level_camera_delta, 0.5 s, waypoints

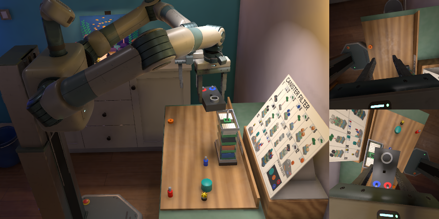R 155 621 1093, 0 100 0, -99 0 -14, 79. L 81 670 1318, 0 100 0, 100 0 -1, 63. Base. Camera 1720, -3 52 85, 100 5 0

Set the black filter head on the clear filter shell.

R517509491500516499495 L500500500500500500500 B500500500
